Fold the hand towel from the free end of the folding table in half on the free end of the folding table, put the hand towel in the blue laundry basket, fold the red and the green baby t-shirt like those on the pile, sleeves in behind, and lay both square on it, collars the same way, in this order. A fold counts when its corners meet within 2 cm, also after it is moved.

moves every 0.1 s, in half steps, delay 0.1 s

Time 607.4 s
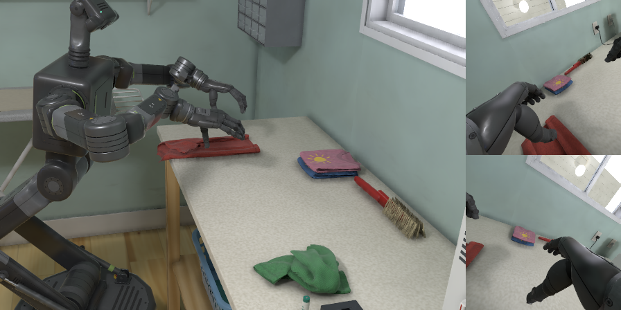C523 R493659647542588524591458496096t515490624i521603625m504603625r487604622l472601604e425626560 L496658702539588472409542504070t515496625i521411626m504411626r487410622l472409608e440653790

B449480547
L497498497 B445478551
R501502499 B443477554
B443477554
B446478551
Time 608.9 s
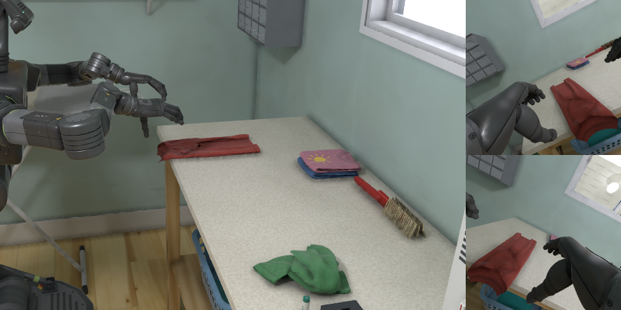C523 R448659666532588536587458525096t515490624i521603625m504603625r487604622l472601604e413627562 L433658719546588487413542475070t515496625i521411626m504411626r487410622l472409608e352653784

Le499486504
Le494464511
Le490446516
Le489440514
Le489440511
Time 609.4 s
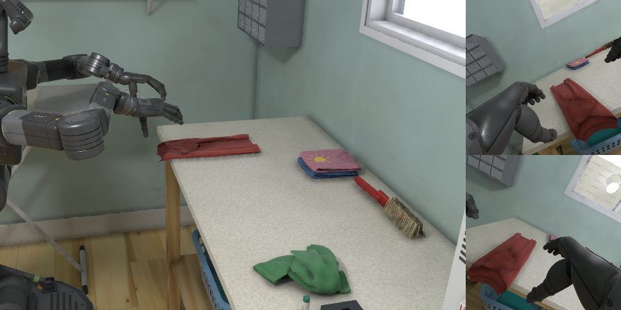C523 R448658665532588536587458525096t515490624i521603625m504603625r487604622l472601604e413627562 L433658718547587487413543475070t515496625i521411626m504411626r487410622l472409608e351647786

Le492440506
Le492440503
Le493440499
Le492444500
Le494444494
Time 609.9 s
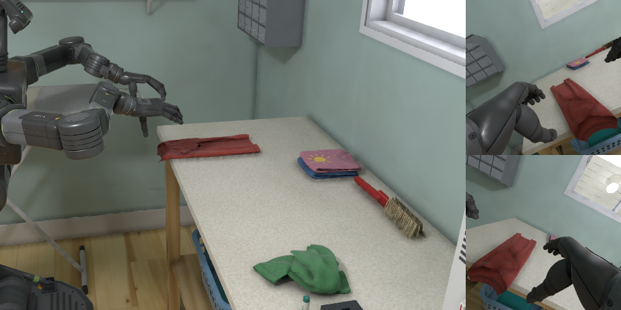C523 R447658665532588536587458525096t515490624i521603625m504603625r487604622l472601604e413627562 L432658718547587487413543475070t515496625i521411626m504411626r487410622l472409608e349631787

Le493448496
hold
Le499488499
hold
hold
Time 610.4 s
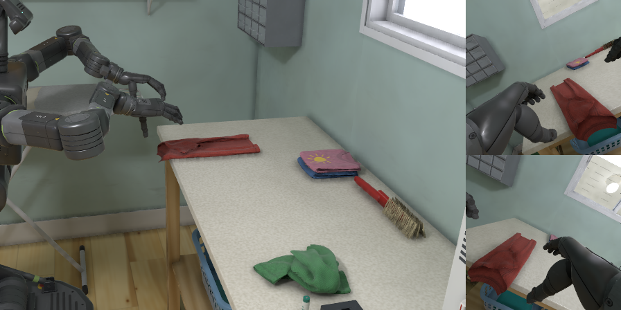C523 R447658665532588536587458525096t515490624i521603625m504603625r487604622l472601604e413627562 L432658718547588487413542475070t515496625i521411626m504411626r487410622l472409608e347621787

R486520511507498490500t500506501i500495501m500496501r500497500l500497502 L491520486500502489500
R472542523514494480500t500511501i500489501m500490501r500491500l500492504 L484544473498506476500
R465554530515492476500t500513500i500487500m500488500r500488500l500491504 L481556465498508470500e518562498
R465552530517492474500t500501500i500501500m500501500r500494500l500498501 L483554466498506470500e520564497
R465552530518492476500t500505500i500499500m500500499r500495500l500498501 L481552465498506470500e521568493
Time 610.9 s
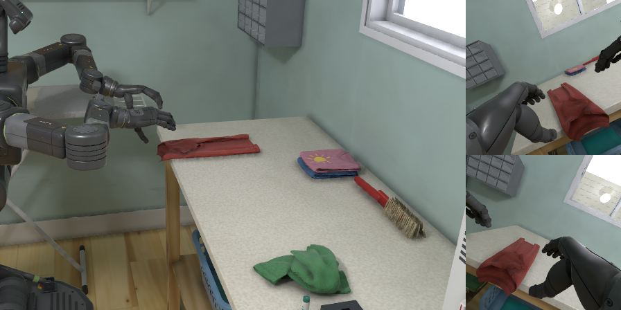C523 R442668671543578546578442524076t515502625i521592626m504594626r487593622l472593608e415638565 L430667712561578484421558478070t515496625i521411626m504411626r487410622l472409608e351632787

R464554529518492476500t499500500i500501500 L481554465495508470500e517574491
R466552529517492474500t500506500i500497500m500497500 L483552466497508469500
R469548529515492476500t500508500i500496500m500497500 L484550468497506472500
R479530519511494486500 L488532477498504482500
R490510507t500498500i500501500m500498500
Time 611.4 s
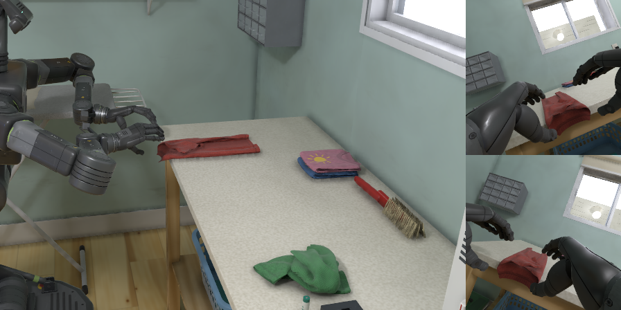C523 R435680678552561559565426519066t515509625i521589626m504592625r488590622l472592608e415656570 L427680704576561479435574480070t515496625i521411626m504411626r487410622l472409608e354650783

Ri500500499m500498500
Rm500498500
Ri500499500
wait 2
R500496497
hold
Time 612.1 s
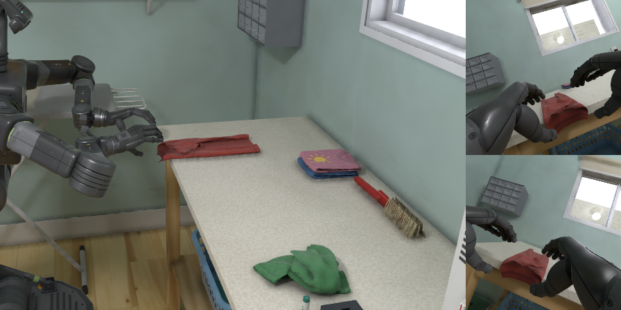C523 R435680679552561560565426519070t515505625i521590626m504590625r488590622l472592608e415656570 L427680704576561479436574481070t515496625i521411626m504411626r487410622l472409608e354650783

L500498500
hold
hold
hold
R504516501501500493500t500495500i500505500m500505500r500505500l500504498e500508506 L504516501503500494500t500505500i500495500m500495500r500495500l500496498
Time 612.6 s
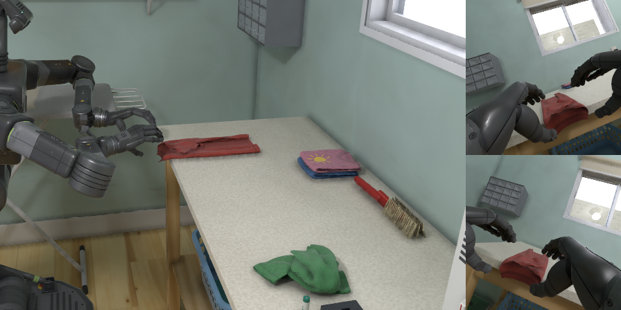C523 R435680678552561560564426519070t515505625i521589626m504590625r487590622l472592608e415656570 L427680704576561479436574481070t515496625i521411626m504411626r487410622l472409608e354650783

R509534503503500489500e497522509 L509534503504500490500
R513546504504500487500e496532510 L510546504504500487500l500498499
R511544503504500487500m500501500e494532509 L510542504503500486500l500501501
R511544503504500487500 L510544501504500487500
R511540503503500489500 L513540501503500489500l500499500e508526486
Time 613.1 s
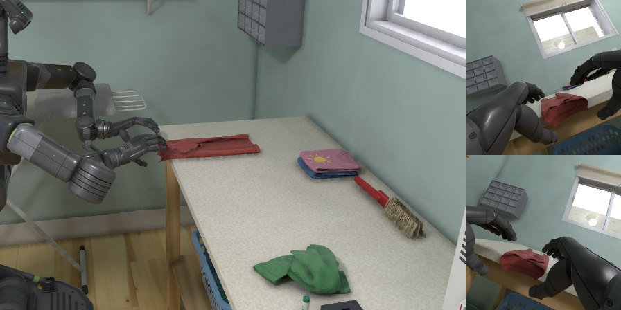C523 R438689679558554561557420517079t515500625i521594626m504594625r487595622l473592608e415661572 L430689705582554480443580483080t515501625i521406626m504406626r487405622l472406607e355656782

R523526505501500493500 L523526505501500493500e510510490
R535510510 L535510510e511498494
R544500512 L543500514e510492496
R544498512 L544498512e510492496
R543496511 L544498512e511492494
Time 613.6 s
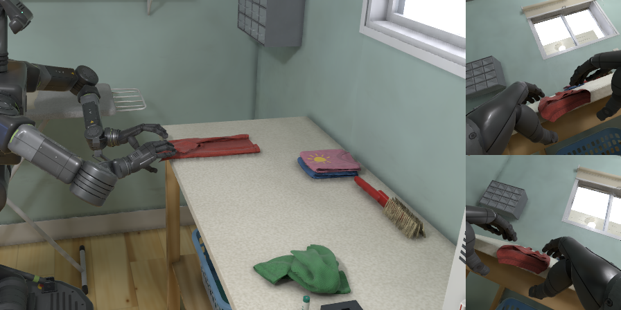C523 R447694682560551562553417516080t515500625i521594626m504594625r487595622l473592608e415664575 L440694708584551481446583484080t515501625i521406626m504406626r487405622l472405607e358659779

R540498511 L540498511e513492496
R527490507 L527488507
R511478503 L513478504
R501472501 L504472501
R501472501 L501472501
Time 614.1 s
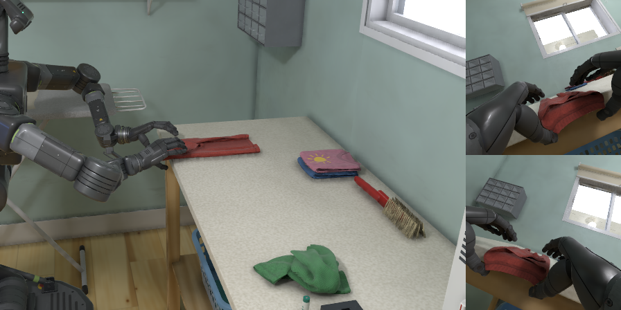C523 R454692684560551562554417516080t515500625i521594626m504594625r487595622l473592608e416662576 L446692710584551481446583484080t515501625i521406626m504406626r487405622l472405607e360657779

R503474500 L504474501
R503476500 L504476501
R500484500e504488501 L503484500
hold
hold
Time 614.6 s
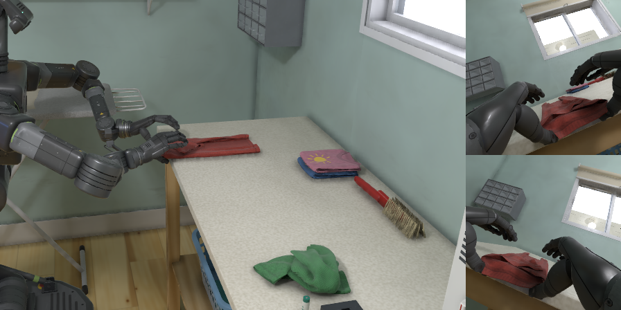C523 R454687684560551562554417516080t515500625i521594626m504594625r487595622l473592608e417659576 L447687710584551481446583484080t515501625i521406626m504406626r487405622l472405607e359654780

L497498500
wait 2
R497496500503500494500t500501500i500498500m500497500r500498500l499496501 L496496499503500494500t500498500i500502500m500503500r500502500l500502501
R493494499503500489500t500506500i500493500m500491500r500492500l499490501 L493496496503500489500t500492500i500507500m500508500r500508500l500507502e503504497
R491494497503500486500t500510500i500489500m500488500r500488500l499488501 L490496496503500486500t500489500i500511500m500512500r500512500l500511502
R491494497504500484500t500510500i500489500m500488500r500488500 L490494496504500484500t500489500i500511500m500512500r500512500l500511501
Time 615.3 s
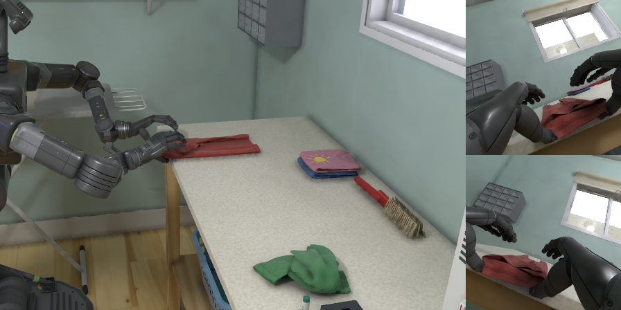C523 R454686684562547562549414515070t515503625i521589626m504588625r487590622l473584610e417660576 L447686710586547482450586485070t515496625i521411626m504412626r487411622l472410609e359655779

R493496499506500486500t500509500i500489500m500488500r500488500l500498499 L490494496506500486500t500490500i500511500m500512500r500512500l500511500
R492496500506500486500t500509500i500495500m500495500r500495500l500498499 L491494494506500486500t500490500i500505500m500505500r500505500l500505500
R492496500504500487500t500508500i500495500m500496500r500495500 L491494497503500486500t500497500i500505500m500504500r500504500l500503500
R492494500503500486500t500501500m500499500r500494500l500495500 L491494497503500486500t500497500
R493494499504500484500t500507499i500493499m500496500r500492500l500494500 L493496499504500484500t500499500r500505500l500504500
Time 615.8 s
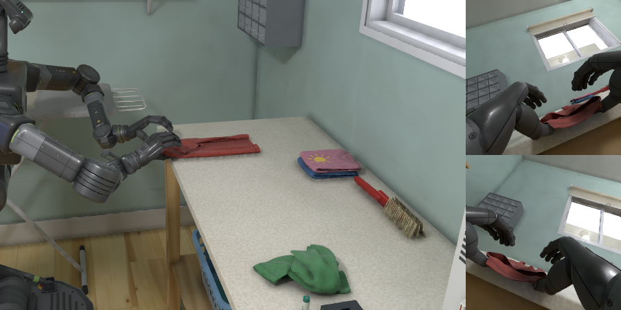C523 R452684684568535564537408511046t515515625i521576626m504575625r488575622l472576609e416664577 L445685709592535484463592489044t515483625i521424626m504425626r487424622l472422609e359658778

R493498499505500483500t501515497i500490498m500493499r500493500l500494500 L494498497505500483500t500492499i500504499m500503499r500507500l500507500
R496500499504500487500t501517497i500490498m500492499r500495500l500495500 Lt500498500i500501500m500500499r501500500l500499500
Rt499497500i500504500m500503500r500505500l500505500 L496498499501500496500m500499500r500497500l500497500
R499498499
Rm500505501
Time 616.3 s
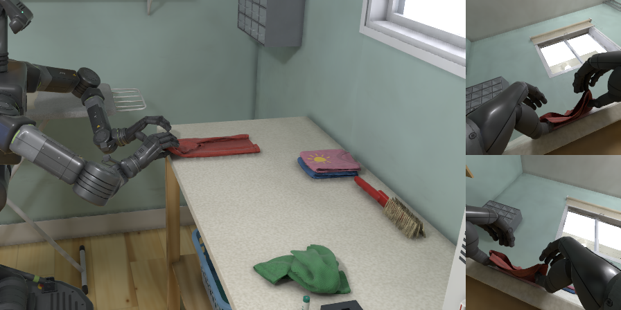C523 R451684684571528565529405509035t515522624i521572625m504573625r487573622l472575609e415666578 L444684709595528484470595491040t515480625i521426626m504425625r487425622l472423609e359661777

Rt500497501i500502501
hold
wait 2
R499500499t500504500i500497500m500497500r500497500l500496500e503494503 L500500500t500496500i500504500m500503500r500504500l500503500
Rt500506500i500495500m500495500r500494500l500494500 Lt500494500i500506500m500505500r500506500l500505500
R500500500t500506500i500495500m500495500l501494500 L500502500i500506500m500505500r500506500l500505500
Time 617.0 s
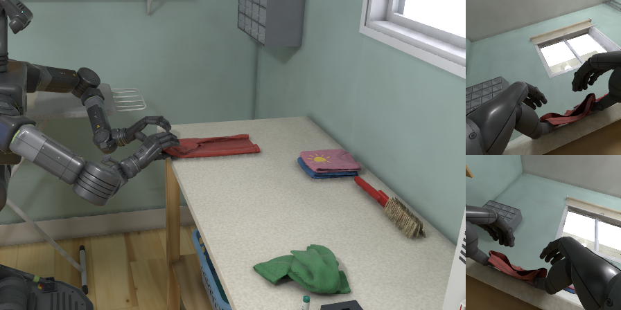C523 R451685684571528565529405509038t515520625i521573626m504574625r487574622l472575609e415666578 L444684709595528484470595491038t515480625i521427626m504426625r487426622l472424609e359661777

R499500501t500505500i500494500m500495500r500494500l501494500 L500502500t500495500i500506500m500505500r500506500l500505500
R497502500t500505500i500494500m500495500r500494500l500495500 L500502500t500495500i500506500m500505500r500506500l500505500
Rt500505500i500494500m500495500r500494500l500495500 L500500500t500495500i500506500m500505500r500506500l501505500
R500500500t500505500i500494500m500494500r500494500l500496500 L500500500t500495500i500506500m500505500r500506500l501505500
R500500500t500505500i500494500m500494500r500494500l500495500 L501500499t500495500i500506500m500505500r500506500l500505500
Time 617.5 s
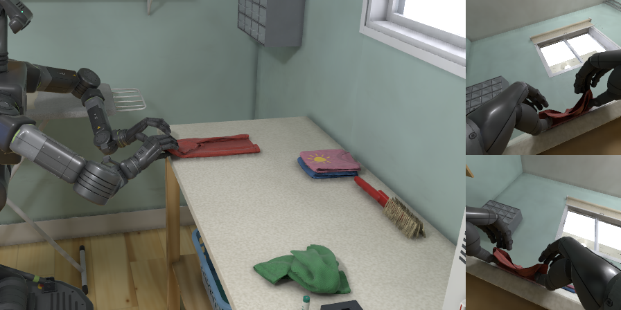C523 R451685684571528565529405509021t515529625i521564626m504565626r487564622l472566609e416666578 L445685709595528484470595491021t515471625i521437626m504435625r487436622l472433609e360661777

R500502500t500505500i500494500m500494500r500494500l500496500 L500502500t500495500i500507500m500505500r500506500l500505500e506496497
R499502499t500505500i500494500m500494500r500494500l500496500 L500502500t500495500i500507500m500505500r500506500l500505500
R499502499t500505500i500494500m500494500r500494500l500496500 L501500501t500495500i500507500m500505500r500506500l500505500
Rt500506500i500494500m500494500r500494500l500495500 L500500500t500494500i500507499m500505500r500506499l500505500
Rt500506500i500493499m500494500r500494499l500495500 Lt500494500i500507498m500505500r500506499l500505500
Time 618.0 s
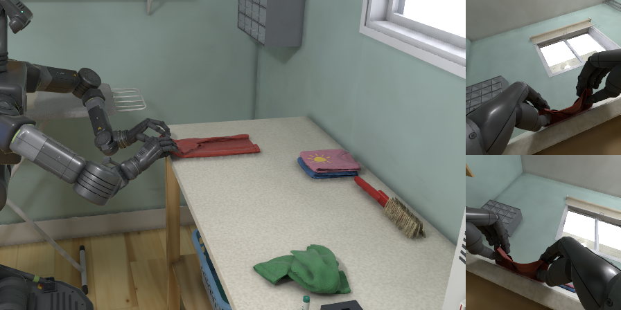C523 R452686684571528565529405509003t515537625i521554626m504555626r487553622l472558609e415666578 L445686709595528484470595491003t515464625i521447626m504443626r487447622l472441609e360661776

Rt500507499i500493498m500494499r500495499l500495500 Lt500492499m500506499r500505500l500505500
Rt500508499i500495499m500497499l500494500 Lt500495499i499503499m500506500l500505500
Rt500511497i499493498m500497498r500498500l501495500 Lm500506499l500506500
Rt501516495i499490497m501495497 Lt500493498i499504499m500501499
Rt501517494i499490496 Lt501488496i499507497m501501498
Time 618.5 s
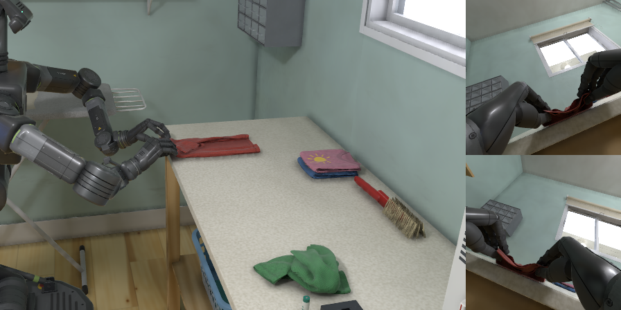C523 R452686684571528565529405509000t515537626i521553626m504553627r487547621l472550609e415666578 L445687709595528484470595491000t515464626i521449626m503449626r487453622l472450610e360661776

Rl500499500 Lt501484495i499509497m501502498
Lt501484495i499510496m501504498
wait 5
Rt501522493i498489496m500493497 Lt502480493i498513495m500505498
Rt502524491i498488495 Lt502478492i498514495
Lm500506497
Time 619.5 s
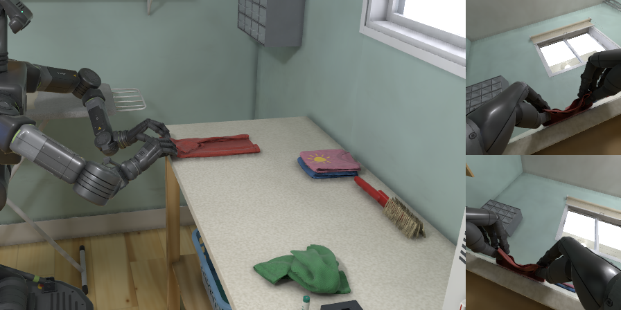C523 R452686684571528565529405509000t515537626i521552626m504552626r487547621l472549609e415666578 L445686709595528484470595491000t515462625i522448626m504448626r487453622l472451609e360661776

hold
hold
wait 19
R494486497497500509500 L493486499497500509500
R487472496495500517500 L486472497495500517500
R486464494495500523500 L482464496495500520500
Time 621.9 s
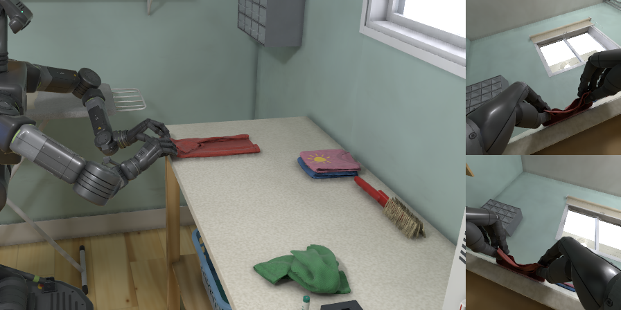C523 R451685684570531565533406510000t515538626i520553626m504552627r487547621l472549609e415664576 L445685709593532484466594490000t515462626i522449626m504448626r487453622l472451609e359659778

R484466496495500523500 L482466496493500521500
R486466494493500521500e506466486 L483466495493500521500e492464517
R486466494493500521500e507462487 L484466496493500521500e493460516
R483466495495500523500e506462489 L482466496495502523500
R482464493495500523500 L480464495495500523500
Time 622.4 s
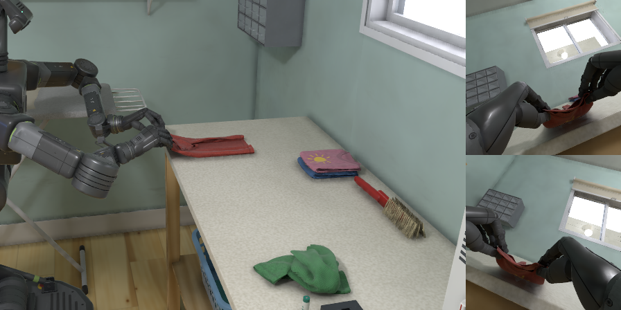C523 R448678682563547562549414515000t515538626i520553626m504552627r487547621l472549609e416657573 L440678708587546482451586485000t515462626i522449626m504448626r487453622l472451609e357652781

R480462495495500523500 L480464495495500523500
R480464495492500523500 L480464495495500523500
R480466495492500523500 L479464496493500524500
R479466493493500524500 L480464495493500524500
R479466493493500524500e503454494 L480466495495500523500e496452504
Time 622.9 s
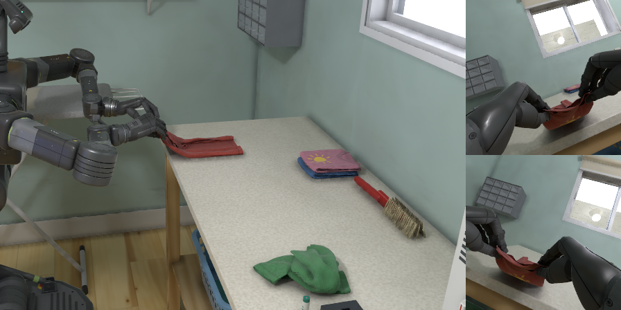C523 R442669681550564559567429520000t515538626i520553626m504552627r487547621l472549609e417646570 L435669706574564478433571480000t515462626i522449626m504448625r487453622l472451609e354640785

R482466493493500524500e503450497 L480468495495500523500
R482468493493500524500e501452496 L480470495492500526500
R480474495493500527500e500456497 L480474495492500528500
R480476495492500528500e499458499 L480474495492500528500
R480476495492500528500e497458497 L480474495493500527500
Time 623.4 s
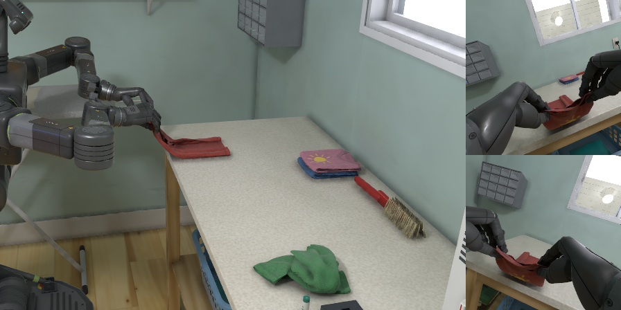C523 R437662679534577554581447524000t515538626i520553626m504552627r487547621l472549609e418634569 L429663705558577473419553476000t515462626i522449626m504448625r487453622l472451609e353628785

R480476495492500528500e496456499 L480476495493500527500
R480478495492500526500 L480478495493500527500
R487484496495500517500 L487486496496500518500
hold
hold
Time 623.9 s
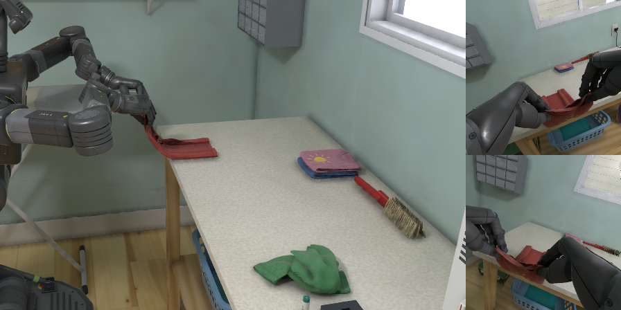C523 R433658678518585549590465527000t515538626i520553626m504552627r487547621l472549609e417627569 L425658704542585469410535474000t515462626i522449626m504448625r487453622l472451609e351621785

hold
L497498500
hold
R497498500
R496498499 L497498500
hold
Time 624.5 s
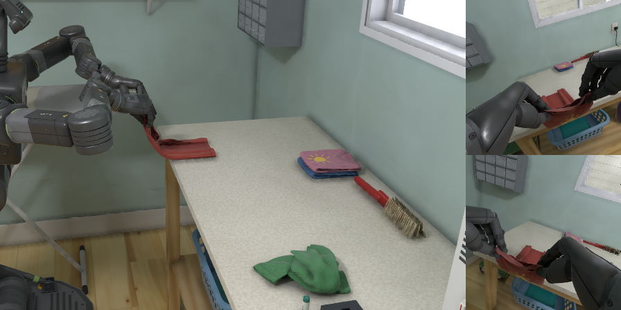C523 R433658678518585549590466527000t515538626i520553626m504552627r487547621l472549609e417627569 L425658704542585469410534474000t515462626i522449626m504448625r487453622l472451609e351621785

R497498500
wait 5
R493496496500500503500 L493496496499500504500
R490494493499500507500 L489494492497500509500
R487494490497500509500 L487494490497500509500
R490494493497500509500 L490494493497500509500
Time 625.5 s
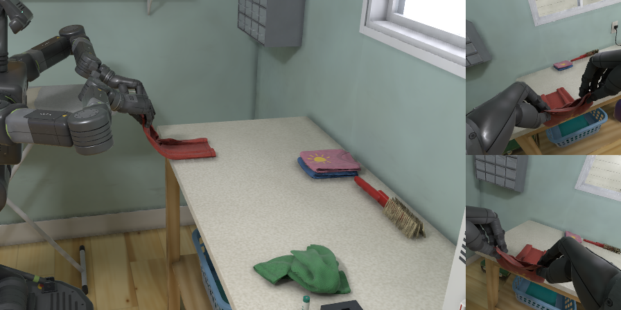C523 R431658677515586549591469527000t515538626i520553626m504552627r487547621l472549609e416626568 L424658703538586467409531473000t515462626i522449626m504448625r487453622l472451609e351619784

R506494497497500511500 L504494499497500509500
R523496503497500511500 L521494504497500511500
R528496505497500511500 L531496505497500511500
R530496507497500511500 L531496505497500511500
R530494507497500511500 L528496505496500510500
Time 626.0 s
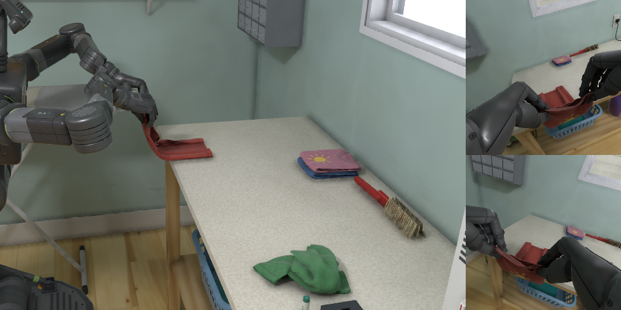C523 R435657677507588546594479528000t515538626i520553626m504552627r487547621l472549609e416625569 L427657703531589465406522473000t515462626i522450626m504448625r487453622l472451609e353618783

R528496505496500510500e504498504 L528496505496500510500e508488491
R528496505496500510500e503488506 L530496507497500511500
R531496505497500511500 L530494507497500511500
R531496505497500511500 L528496505497500511500
R530496507497500511500 L530496507497498511500
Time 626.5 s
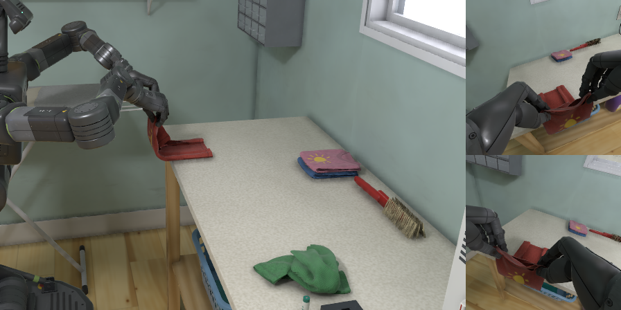C523 R443657679497590543595489528000t515538626i520553626m504552627r487547621l472549609e417623572 L435657705521590462405511472000t515462626i522450626m504448625r487453622l472451609e356616781

R528500505496500510500 L528502505497498511500
R526504505496500513500 L526506505496500513500
R526508505496500513500 L526508505496500513500
R526508505497500514500 L527506507496500513500
R526508505496500516500 L527506507496500516500
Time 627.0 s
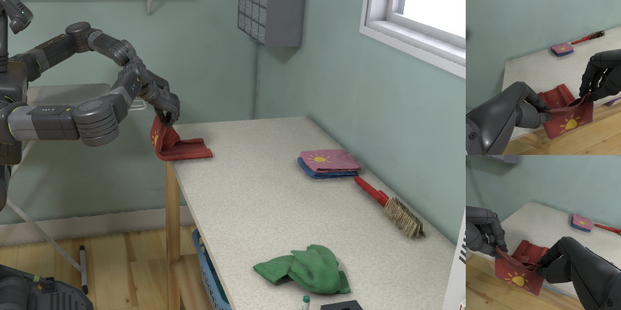C523 R449658680488591540596500529000t515538626i520553626m504552627r487547621l472549609e419623575 L442658706512591460404500472000t514462626i522450626m504448625r487453622l472451609e359616778

R526506505496500516500 L526506505496500516500
R527506507494502514500 L526508505497500514500e520496483
R526508505496502513500 L524508507496500513500
R526508505496500513500 L524506507496500513500
R526510505497500514500 L524510507496500516500
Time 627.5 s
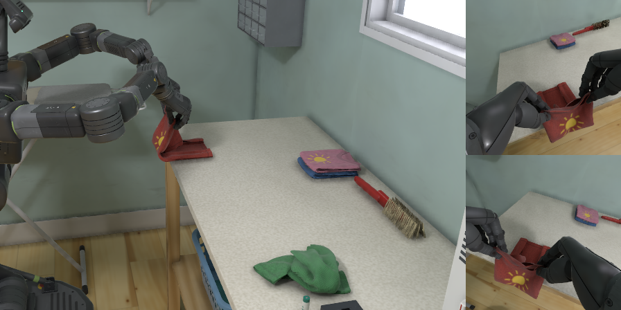C523 R457661682475590537595515528000t515538626i520553626m504552627r487547621l472549609e421624582 L449661708499590456405485472000t514462626i522450626m504448625r487453622l472451609e366617774

R524510507496500513500 L526510505496500513500
R521514504497500511500 L523514505496500510500
R520514505497500509500 L520516505499498510500
R520514505497500509500 L518514504499498510500
R520514505496500510500 L521514504497500509500
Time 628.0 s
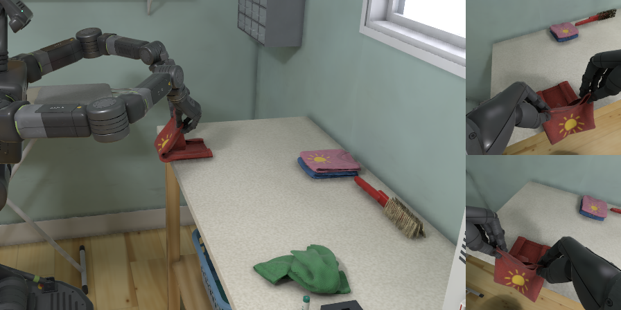C523 R463664684465588534593526528000t515538626i520553626m504552627r487547621l472549609e424626589 L455665710489588453408474472000t514462626i522450626m504448625r487453622l472451609e371620769

R520516505496500510500 L520516505496500510500
R520516505497500509500 L520516505497500511500
R520514505499500510500 L520516505499500510500
R520514505499500510500 L520514505497500509500
R518514504497500509500 L518512504497500509500
